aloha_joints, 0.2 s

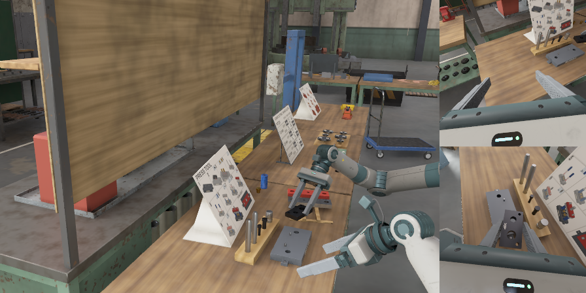R joints 50 38 -33 104 -104 82 -16, 676 -160 108, 32 60 -74, 88 -47 0, 56. L joints 29 63 2 129 -107 82 18, 583 381 233, 72 -30 -62, -39 -92 1, 128. Torso joints 638. Base. Camera 571 1304 798, 27 -92 -29, -96 -29 2
[0.499, 1.095, 0.039, 2.256, -1.875, 1.424, 0.314, 1.00, 0.880, 0.670, -0.584, 1.823, -1.812, 1.424, -0.285, 0.44, 0.638, 0.000, 0.000, 0.000]

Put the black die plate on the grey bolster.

[0.496, 1.096, 0.041, 2.257, -1.874, 1.423, 0.313, 1.00, 0.956, 0.585, -0.628, 1.685, -1.707, 1.473, -0.495, 0.36, 0.638, 0.000, 0.000, 0.000]
